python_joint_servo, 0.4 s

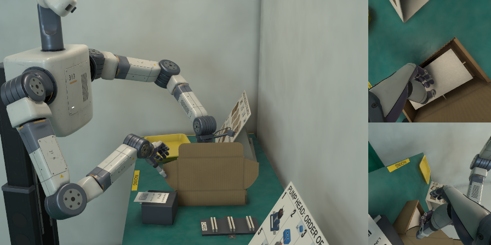R joints 24 16 -64 111 42 -47 -55, 368 156 148, 47 39 -79, -39 90 21, 96, tips 15 -12 123, 21 106 124, 4 106 125, -13 107 122, -28 104 102. L joints 71 48 -104 90 79 -58 150, 532 226 66, 17 -65 -74, 19 -72 67, 12, tips 15 -32 124, 21 -61 126, 4 -58 124, -13 -62 122, -28 -64 109. Torso joints 815. Base. Camera 859 -1380 846, -24 92 -31, 97 25 -2
right.servo_j([0.426, 0.278, -1.118, 1.942, 0.729, -0.829, -0.956])
right.gripper.move(0.096)
right.move_thumb(0.015, -0.012, 0.123)
right.move_index(0.021, 0.106, 0.124)
right.move_middle(0.004, 0.106, 0.125)
right.move_ring(-0.013, 0.107, 0.122)
right.move_little(-0.028, 0.104, 0.102)
left.servo_j([1.248, 0.835, -1.822, 1.567, 1.375, -1.011, 2.624])
left.gripper.move(0.012)
left.move_thumb(0.015, -0.032, 0.124)
left.move_index(0.021, -0.061, 0.126)
left.move_middle(0.004, -0.058, 0.124)
left.move_ring(-0.013, -0.062, 0.122)
left.move_little(-0.028, -0.064, 0.109)
torso.move(0.815)
base.move(0.000, 0.000, 0.000)

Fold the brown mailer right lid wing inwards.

right.servo_j([0.426, 0.183, -1.137, 1.880, 0.668, -0.844, -0.930])
left.servo_j([1.241, 0.833, -1.824, 1.560, 1.374, -1.004, 2.621])
left.gripper.move(0.014)
left.move_index(0.021, -0.062, 0.126)
left.move_middle(0.004, -0.063, 0.126)
